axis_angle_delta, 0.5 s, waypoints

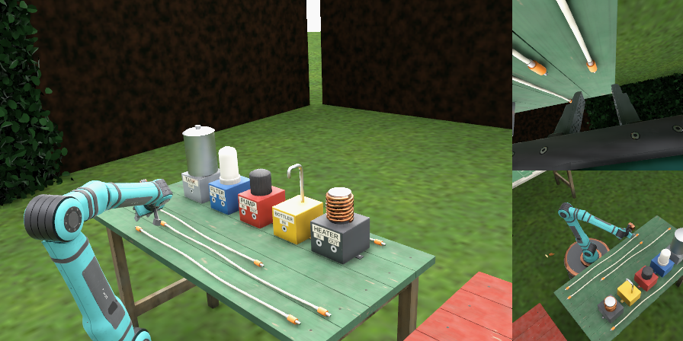R 422 288 94, 13 74 -66, -99 17 0, 40. Camera -645 -1195 882, 73 59 -33, 61 -79 -7

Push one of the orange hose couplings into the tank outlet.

position: 1.2 3.4 -3.0; rotation: -0.10 0.83 -0.54 0.2; gripper: 3.5
